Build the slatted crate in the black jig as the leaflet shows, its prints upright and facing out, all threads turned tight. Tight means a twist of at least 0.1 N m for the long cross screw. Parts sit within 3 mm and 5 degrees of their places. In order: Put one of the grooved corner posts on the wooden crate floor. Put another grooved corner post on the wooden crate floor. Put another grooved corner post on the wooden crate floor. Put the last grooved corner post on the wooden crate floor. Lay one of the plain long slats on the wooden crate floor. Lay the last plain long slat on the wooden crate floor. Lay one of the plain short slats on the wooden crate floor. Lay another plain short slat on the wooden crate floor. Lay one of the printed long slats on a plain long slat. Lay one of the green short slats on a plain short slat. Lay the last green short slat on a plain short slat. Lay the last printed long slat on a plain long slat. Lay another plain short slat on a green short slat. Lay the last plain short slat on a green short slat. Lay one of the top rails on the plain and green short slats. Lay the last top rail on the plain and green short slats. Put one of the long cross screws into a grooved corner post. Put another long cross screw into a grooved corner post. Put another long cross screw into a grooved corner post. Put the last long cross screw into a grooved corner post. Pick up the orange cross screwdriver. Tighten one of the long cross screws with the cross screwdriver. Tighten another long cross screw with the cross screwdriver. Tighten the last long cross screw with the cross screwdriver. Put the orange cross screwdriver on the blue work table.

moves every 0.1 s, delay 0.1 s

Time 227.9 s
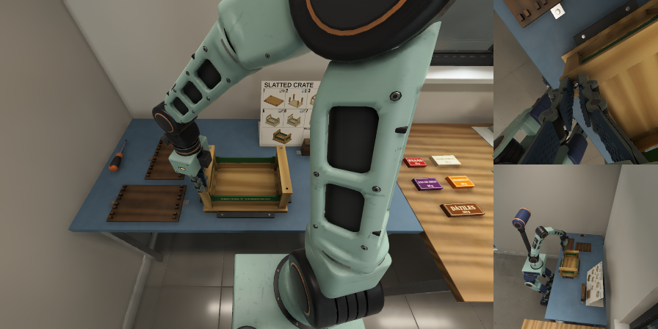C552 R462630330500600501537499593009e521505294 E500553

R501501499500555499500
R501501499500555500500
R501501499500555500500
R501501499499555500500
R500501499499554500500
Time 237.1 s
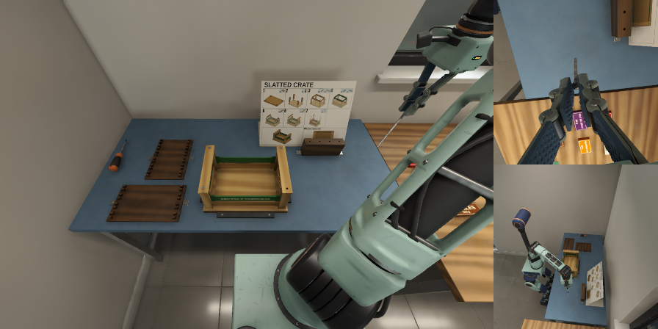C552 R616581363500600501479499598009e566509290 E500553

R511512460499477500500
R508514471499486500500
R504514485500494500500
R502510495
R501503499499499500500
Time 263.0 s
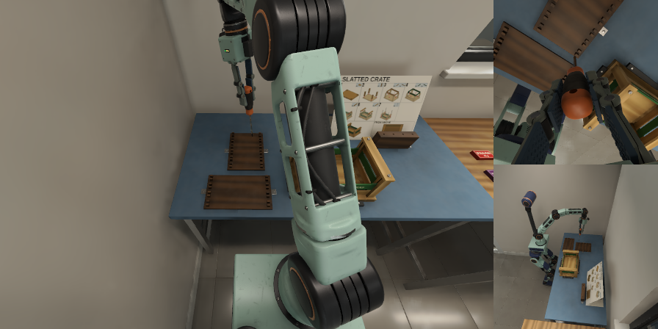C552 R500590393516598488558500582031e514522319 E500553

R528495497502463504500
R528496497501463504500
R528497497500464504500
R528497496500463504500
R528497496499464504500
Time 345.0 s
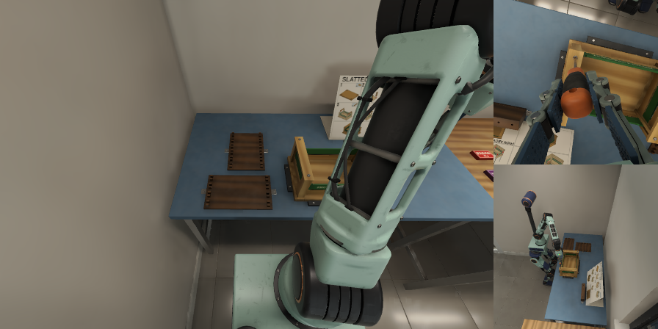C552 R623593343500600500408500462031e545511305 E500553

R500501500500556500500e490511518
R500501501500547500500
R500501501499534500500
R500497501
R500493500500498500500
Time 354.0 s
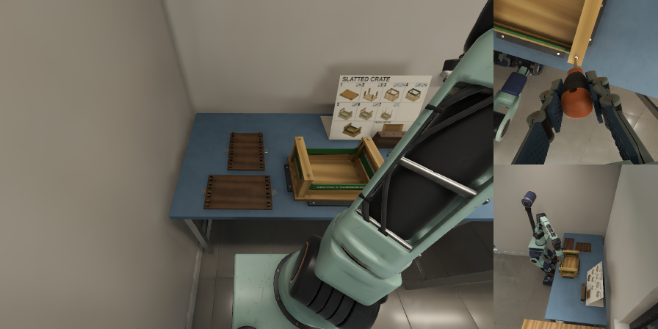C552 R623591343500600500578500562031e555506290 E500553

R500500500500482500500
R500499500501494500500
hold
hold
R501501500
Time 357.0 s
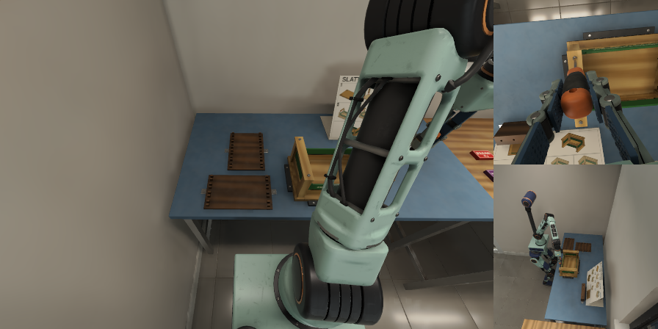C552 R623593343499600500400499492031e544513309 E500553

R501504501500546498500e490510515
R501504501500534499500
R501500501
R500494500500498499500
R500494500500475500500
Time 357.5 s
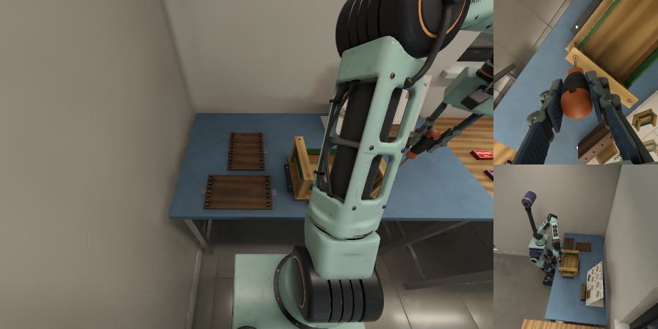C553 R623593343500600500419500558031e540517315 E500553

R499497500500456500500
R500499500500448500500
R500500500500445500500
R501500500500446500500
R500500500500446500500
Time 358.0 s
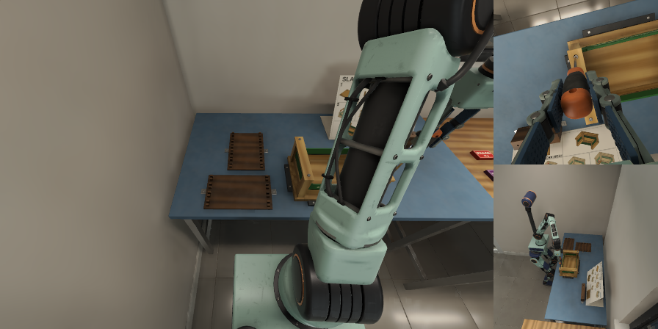C552 R623591343500600500401500486031e544512308 E500553

R500499500500446500500
R499500500500446500500
R500500500500446500500
R500500499500446500500
R500499499500446500500e505497493
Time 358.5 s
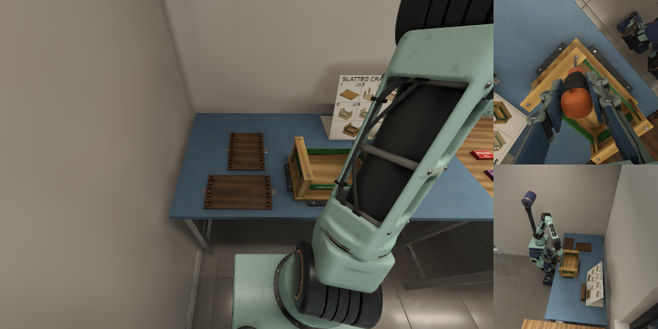C552 R623591343500600500460500408031e548509300 E500553

R500500500500446500500
R500500501500446500500
R500500500500447500500
R500500499500446500500
R500500500500446500500
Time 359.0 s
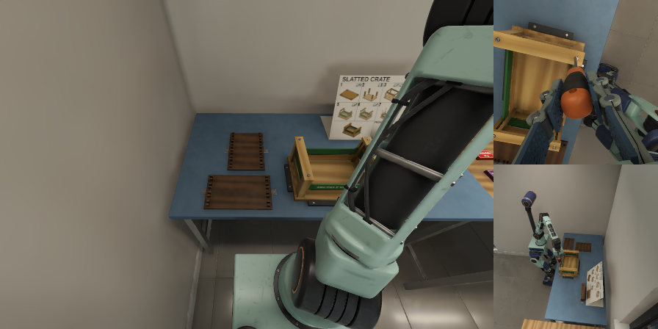C552 R623591343500600500557500418031e550507296 E500553

R500500500500446500500
R500500500500446500500
R500499500500446500500
R500499500500446500500
R500500500500446500500
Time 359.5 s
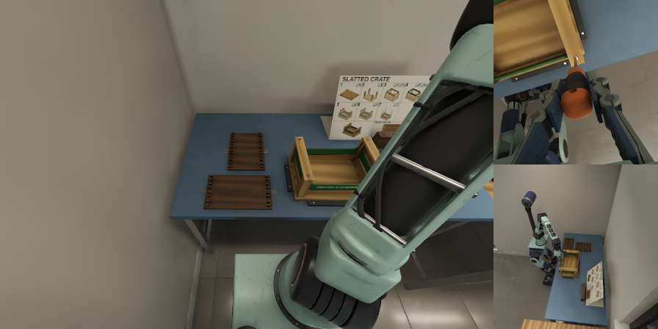C552 R623591343500600500600500506031e553506292 E500553

R500500500500447500500
R500500500500456500500
R500500500500467500500
R500500500500482500500
hold
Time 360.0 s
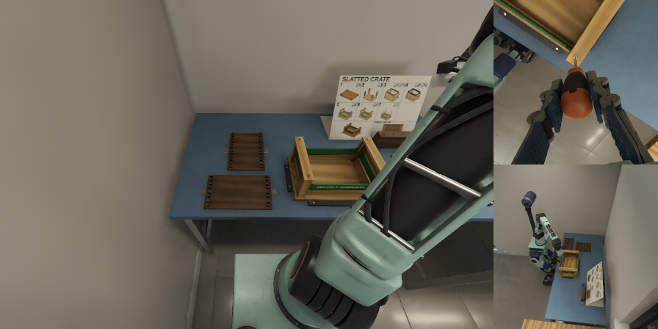C552 R623592343500600500561500579031e556506290 E500553

hold
R500500500500500500500
R500502500
R500505500
R500507500500503500500
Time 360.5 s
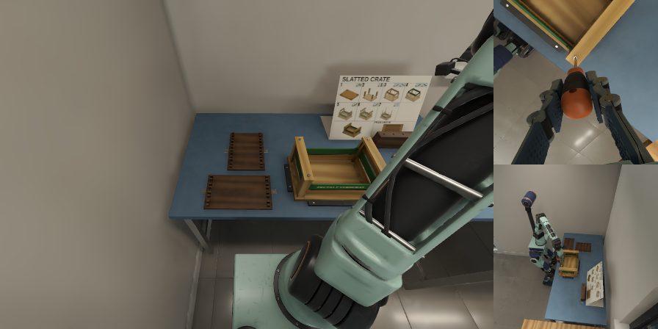C552 R623592343500600500556500583031e556506290 E500553

R500505500500522500500
R500505500500543500500
R499505500500554500500
R499505500500556500500e493501508
R500505501500555500500
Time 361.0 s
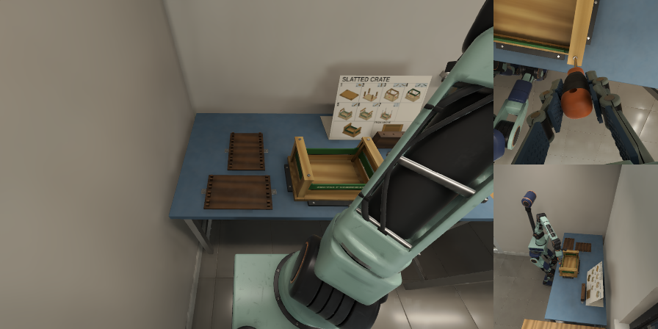C552 R623592343501600500594499534031e555506291 E500553

R500505501500555500500
R500505501500555500500
R500505501500556500500
R500505501500555500500
R500505501500555500500
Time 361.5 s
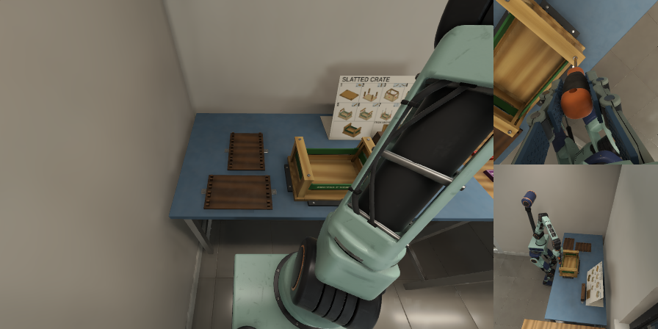C552 R623593343500600499578499437031e552507295 E500553

R500505501501555500500
R500505501501556500500
R500505501501556500500e492504511
R500505501501556500500
R500505502500556500500
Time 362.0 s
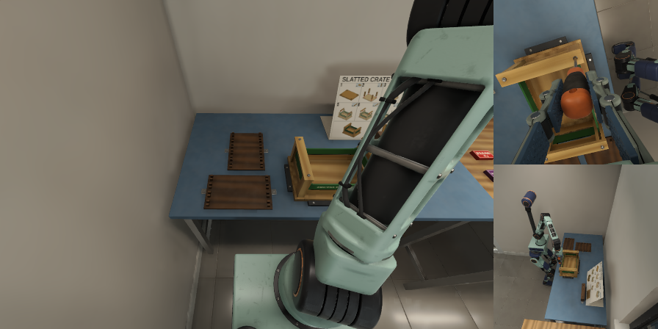C552 R623593343500600500487500401031e549508299 E500553

R500505502500555499500
R500505501500555499500
R501505501501555499500
R501505501501556499500
R501505501500555499500
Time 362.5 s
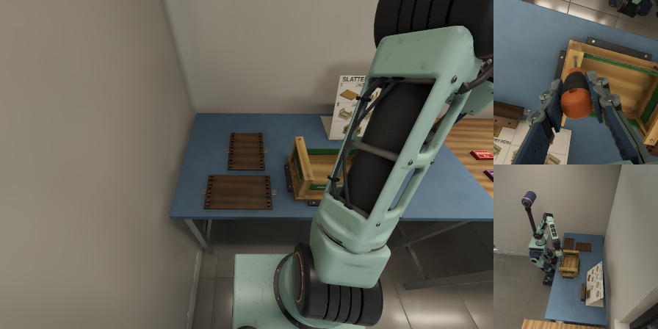C552 R623593343500600500409500459031e545511306 E500553

R501505501500546499500e491508515
R500505501500533499500e492507513
R500503500500519499500
hold
hold
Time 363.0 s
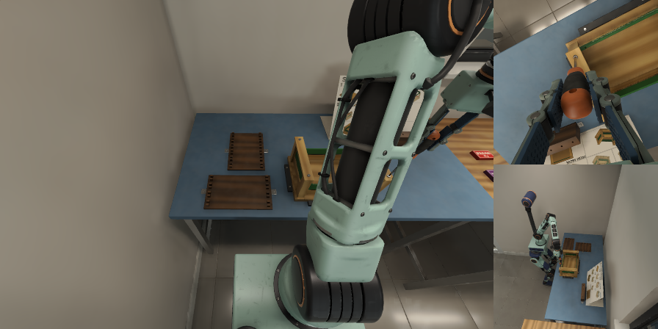C552 R623593343500600501402500520031e542514311 E500553

R501502500499500500500
hold
hold
R500502500500521500500
R500502500499540500500
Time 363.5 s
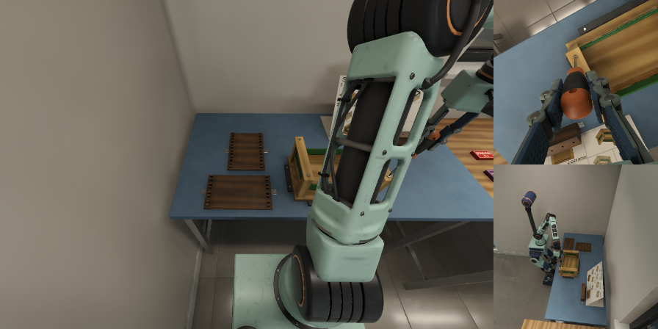C552 R623593343500600501403500523031e542514311 E500553

R500502501499540500500
R500502500499530500500
R500502500500517500500
hold
hold
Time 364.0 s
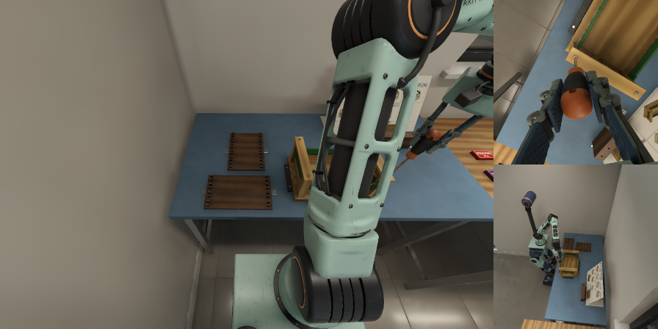C552 R623593343500600501428500570031e540518316 E500553

R500498501499498500500
R500494500500492500500
R500494500500477500500
R499498500500462500500
R500500500500455500500
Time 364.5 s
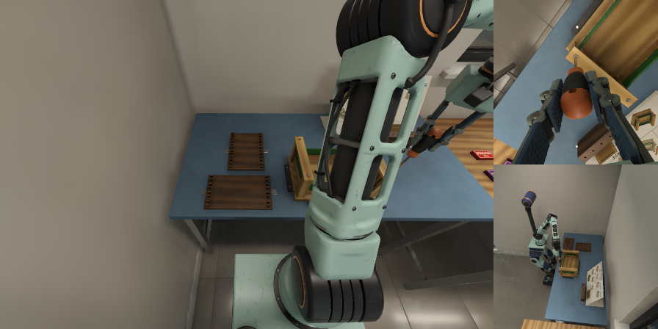C552 R623592343500600500414500550031e540516315 E500553

R500500499500455500500
R500499500500455500500
R500499500500454500500
R500500500500454500500
R500500500500456500500e504495491
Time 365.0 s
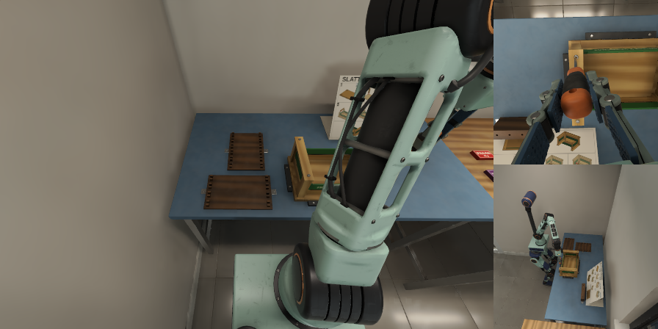C552 R623592343500600500405500468031e544512307 E500553

R500500500500463500500
R499500500500473500500
R500500500500485500500
hold
R500500500500499500500
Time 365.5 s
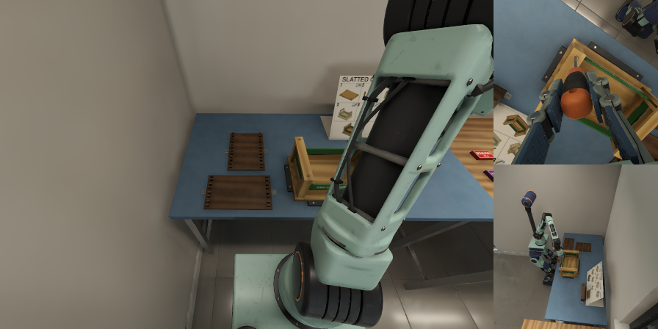C552 R623592343500600500433500425031e546510303 E500553

hold
hold
R499501500
R498502500
R498504500
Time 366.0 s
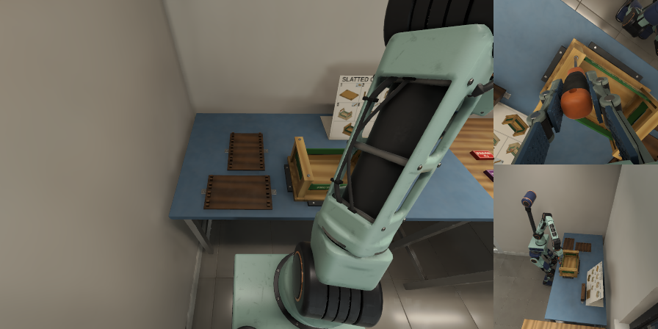C552 R623592343500600500434500425031e546510303 E500553

R500506500
hold
R502503499500502500500
R501503499499514500500
R501503499499526500500
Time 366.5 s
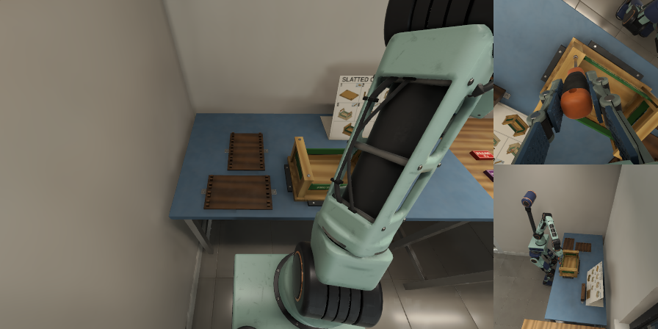C552 R623593343500600501431500428031e546510303 E500553

R501503500499527499500
R501503500499522499500
R501503499499513500500
hold
hold
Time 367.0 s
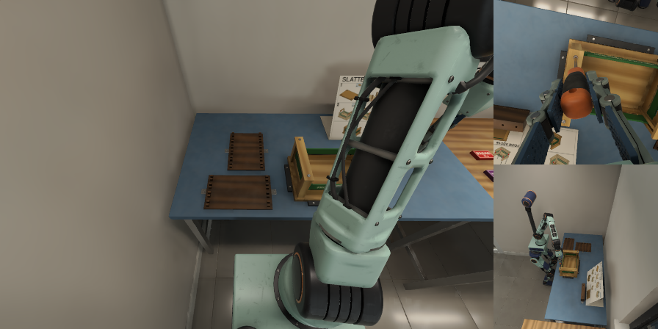C552 R623594343500600501410500457031e545511306 E500553

R500502499499521499500
R500502500499540500500
R501502500499540500500
R500502500499531500500e494508513
R500502499499518500500
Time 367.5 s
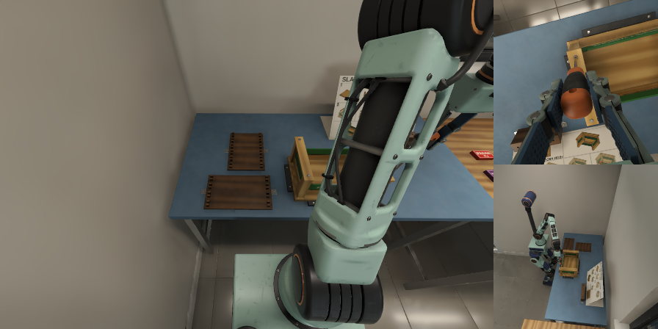C552 R623594343500600501400500503031e543513309 E500553

hold
hold
R500502500499515500500
R500501500499528500500
R500501500499529500500
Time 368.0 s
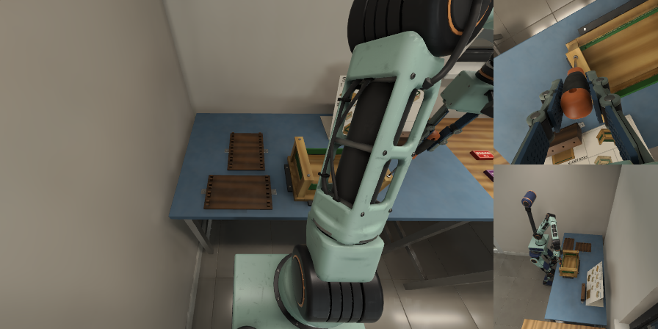C552 R623594343500600501404500526031e542514311 E500553

R500501500499522500500
R500501499500513500500
R500501499500506500500
hold
hold
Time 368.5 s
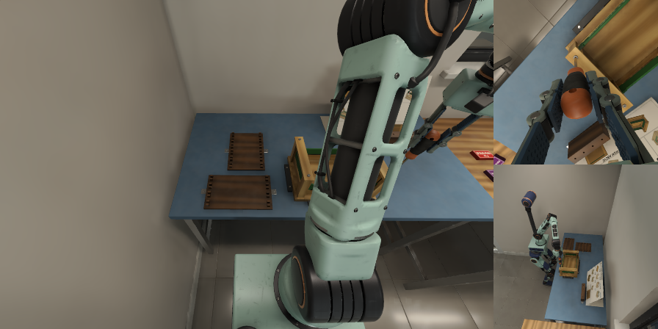C552 R623594343501600501413500549031e540516314 E500553

R500501500499500500500
R500500500499497500500
R500491500499494500500
R500481499500492500500
R500476499500485500500
R500477500500476500500
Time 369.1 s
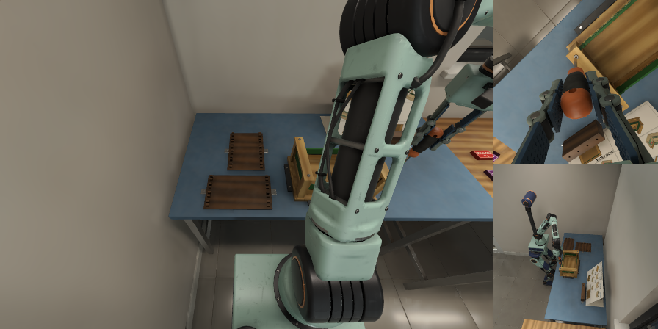C552 R623590343501600500409501542031e540515312 E500553

R499481501500468501500
R499483501500464500500
R498484501500463500500
R497484501501462500500
R498487501501462500500
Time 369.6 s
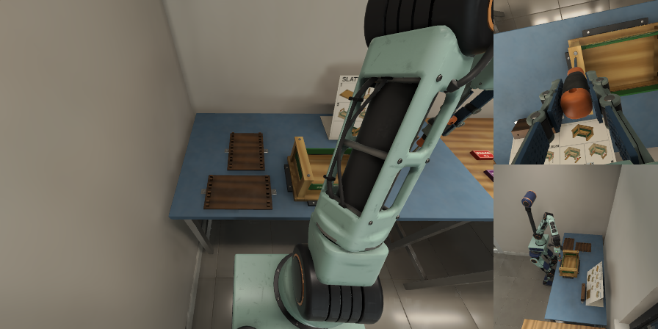C552 R622579343500600500401500485031e543510305 E500553

R497489501500461500500
R494491503500462500500
R492493504500462500500
R491496504500462500500
R490499505500462500500
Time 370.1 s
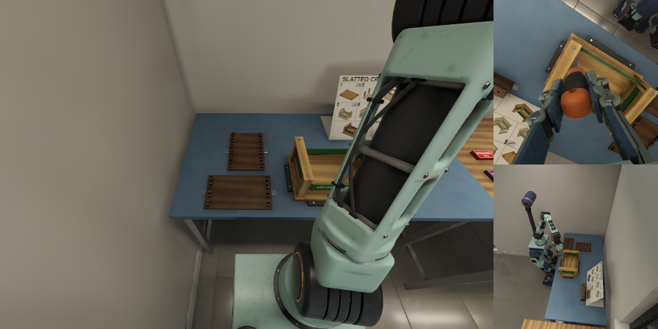C552 R620574344500600501436501423031e545507298 E500553

R490500505500462500500
R489500505500462500500e497498495
R489500505500462501500
R489500505500461501500
R490500504500462500500
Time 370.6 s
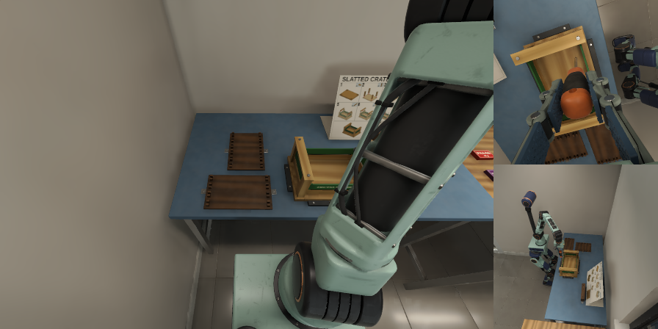C552 R614573347500600500503500400031e544505294 E500553

R489500504500462500500
R489500505500461500500
R490500506501462500500
R490500505501462500500
R489499505500462500500
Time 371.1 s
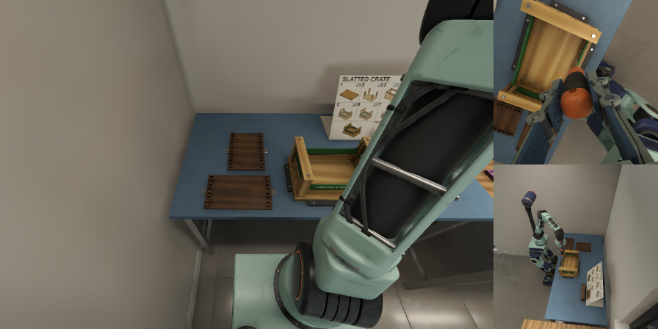C552 R609573350500600500568500427031e544504290 E500553

R489499505500462500500
R490500505500462500500
R490500504500462500500
R489500505500462500500
R489500505500461500500
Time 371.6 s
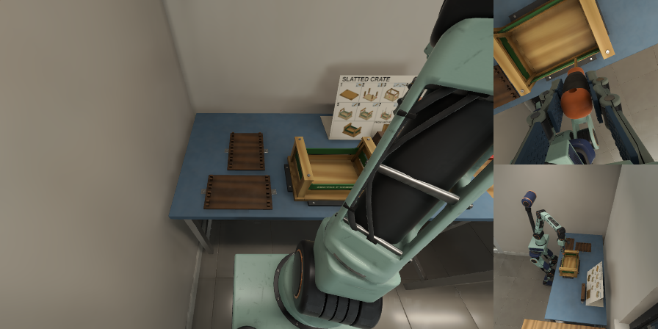C552 R603573352500600500599500490031e543503288 E500553

R490500505500461500500
R490499505501462500500
R489499505500462500500
R489500504500462500500
R489500505500462500500
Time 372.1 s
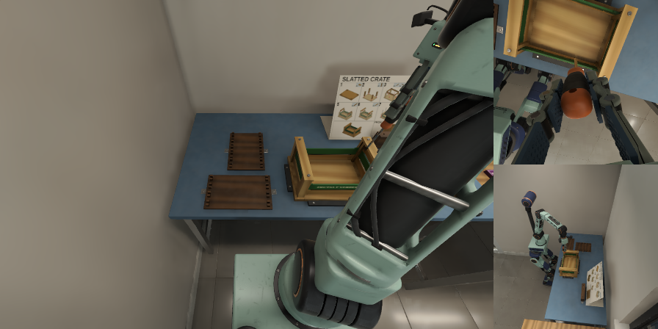C552 R597573355500600500581500559031e543502286 E500553

R490500505501462500500
R490500505501462500500
R490500505500462500500
R489500505500461500500
R489502505500461500500
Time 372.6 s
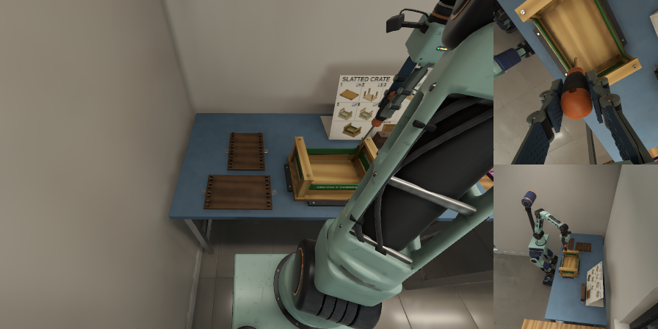C552 R591573358500600500522500598031e543502285 E500553

R490505505501462500500
R492510504501462500500
R495514502500463500500
R497515501500466500500
R498514500500472500500
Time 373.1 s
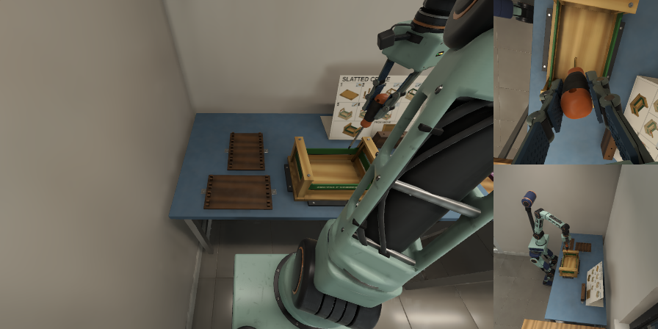C552 R587578360500600500452500588031e543502284 E500553

R499516500500478500500
R500518500500485500500
R500512501500492500500
hold
hold
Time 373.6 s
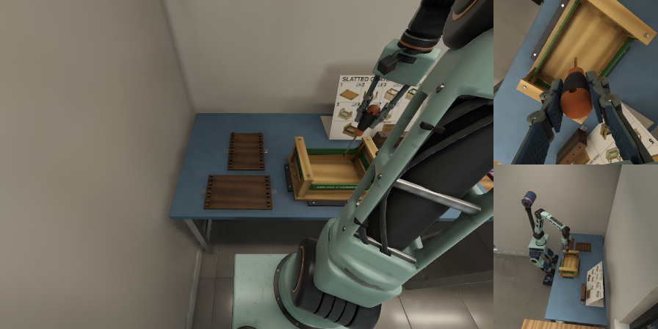C552 R586586360500600500424500565031e543502285 E500553

hold
B498503500
B495510500
B491517500
B487523500
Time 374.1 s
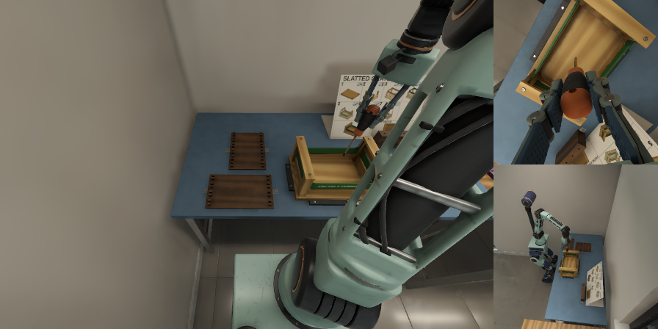C553 R586586360500600500424500565031e544502285 E500553

R499500499 B484528500
B482532500
B481534500
B481534500
R500500500500499500500 B482532500
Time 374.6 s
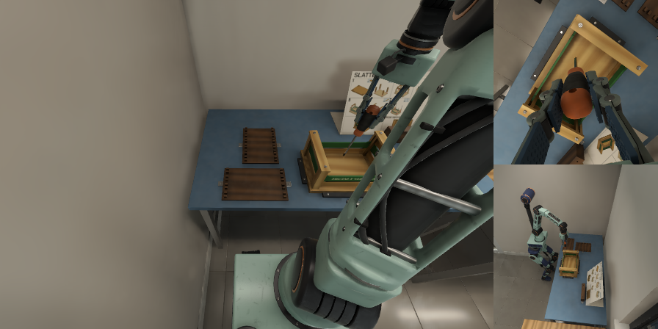C552 R586586360500600500424500565031e545502286 E500553

B484530500
B486525500
B489520500
R501499500 B492514500
B496507500
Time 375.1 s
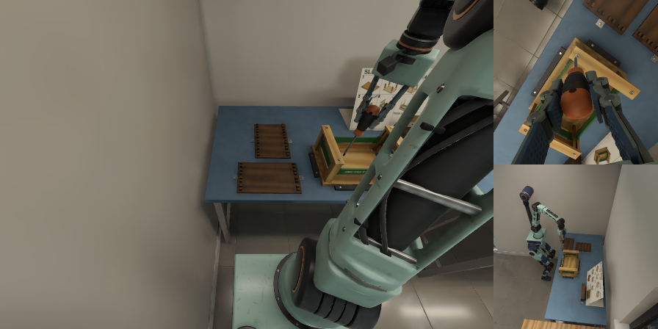C552 R586586360500600500423500564031e544502285 E500553

hold
hold
hold
hold
hold
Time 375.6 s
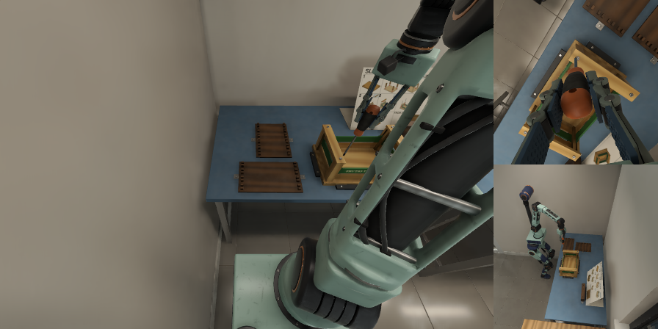C552 R586586360500600500423500564031e543502285 E500553

R500500500
R499504500
R498507500
R499508500
R500508500
R500505500
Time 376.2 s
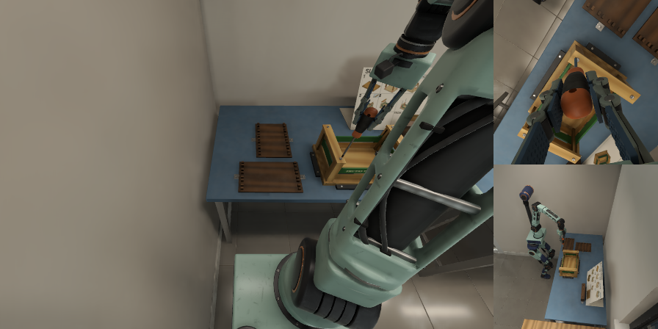C552 R586588360500600500423500564031e543502285 E500553

hold
hold
R502501504
R504503507
R504503506
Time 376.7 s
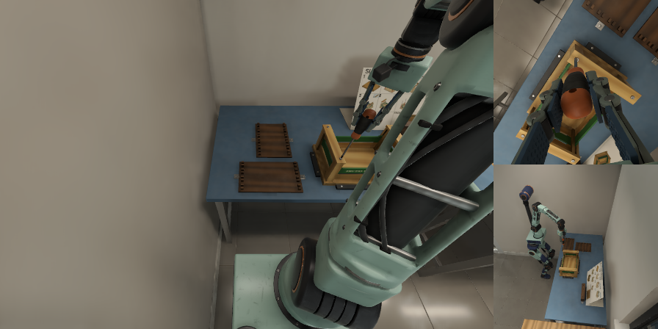C552 R586590361500600500423500564031e544502286 E500553

R502502504
R501503501
R500504500
R500505500
R500504500
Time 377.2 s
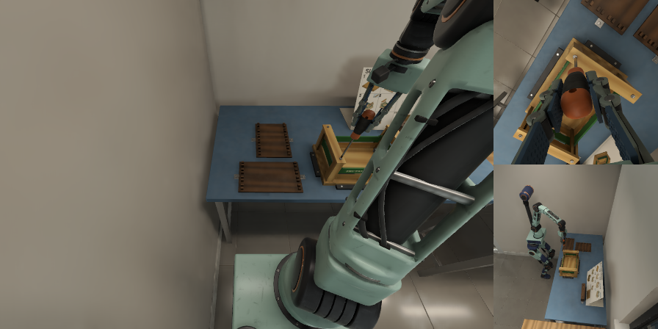C552 R587592362500600500423500564031e544503288 E500553

R499503500
R499503499501504500500
R499503499501524500500
R500503500500545500500
R500503501500555500500
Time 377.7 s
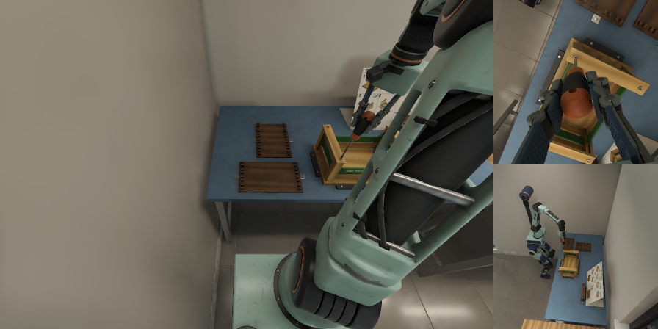C552 R587592362501600500441500581031e544503288 E500553

R500503501500558500500
R499503501500559500500
R500503501501558501500
R500503501501559500500
R499502501501558500500
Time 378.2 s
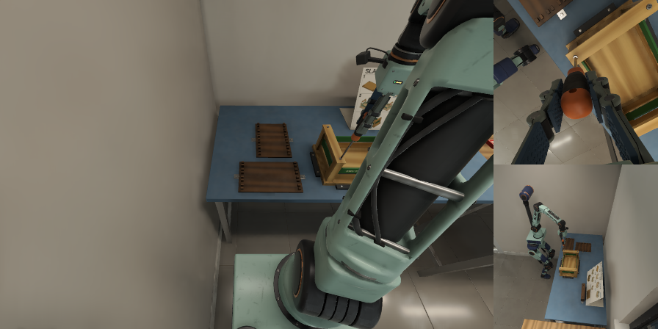C552 R587592362500600499543500590031e542503289 E500553

R500502501501557500500
R500502501501557500500
R500502501501559500500
R500502502501558500500
R500502502501557499500
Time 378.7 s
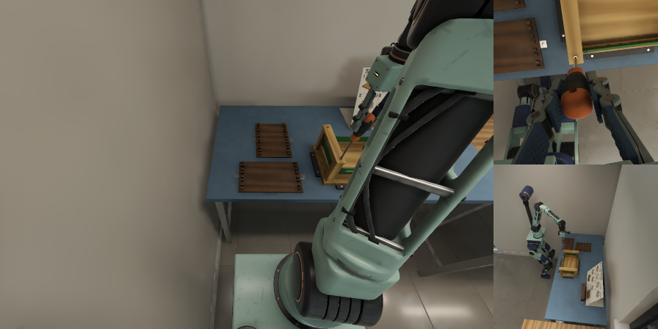C552 R587593362500600499600500505031e540503291 E500553

R500502501501559499500e492501503
R501502501501558499500
R501502501501557499500
R501502501501558499500
R501502501501558499500
